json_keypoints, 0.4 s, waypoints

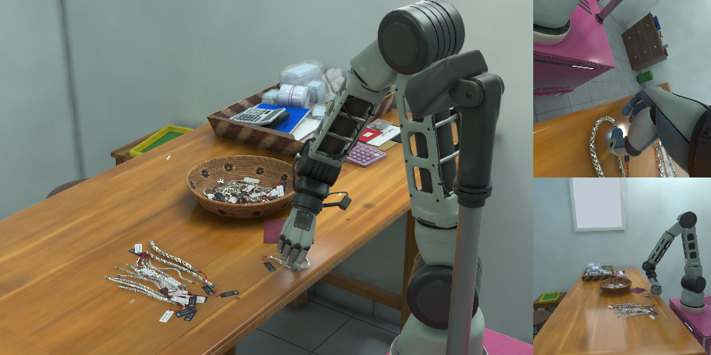R 571 -20 11, 26 15 -95, -51 86 0, 16, tips 14 20 90, 14 59 91, 5 37 62, -8 34 55, -18 32 50. Camera -328 1245 951, 55 -72 -43, -80 -60 -1
{"arm": {"points": [540.0, -38.1, 125.3, 580.1, -35.0, 10.8, 562.0, -4.2, 10.9], "thumb": [14.0, 19.6, 90.3], "index": [14.2, 59.1, 91.3], "middle": [4.8, 36.9, 62.0], "ring": [-8.5, 34.0, 55.4], "little": [-17.8, 32.5, 49.7]}}

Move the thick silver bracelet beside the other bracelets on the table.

{"arm": {"points": [539.9, -37.9, 109.1, 580.1, -35.1, -5.4, 561.8, -3.8, -5.3], "thumb": [14.1, 19.4, 90.3], "index": [13.4, 58.9, 91.7], "ring": [-8.5, 34.1, 55.4], "little": [-17.6, 32.4, 49.5]}}
